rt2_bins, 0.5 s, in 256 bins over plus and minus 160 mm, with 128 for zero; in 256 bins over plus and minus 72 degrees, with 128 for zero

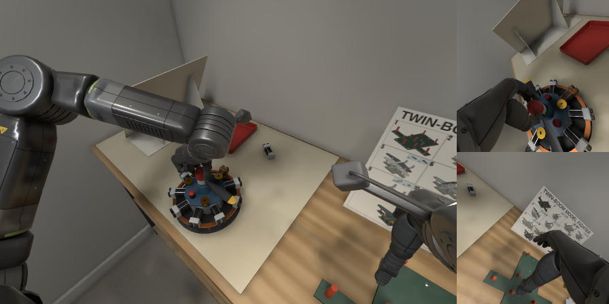R 528 -232 1074, 0 0 -100, 100 0 0, 96, tips 15 -12 123, 21 106 124, 4 106 125, -13 107 122, -28 104 102. L 480 168 988, 0 0 -100, -4 -100 0, 24, tips 15 -27 124, 24 -66 126, 6 -66 125, -11 -43 56, -22 -41 51. Base. Camera 282 -156 1398, 51 53 -68, 67 -74 -8

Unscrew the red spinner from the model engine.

0 128 128 128 128 128 128 0 128 128 128 128 128 128 128 128 128 128 128 128 128 128 128 128 128 128 128 128 100 170 126 138 130 129 119 129 128 121 129 129 128 128 128 128 128 128 128 128
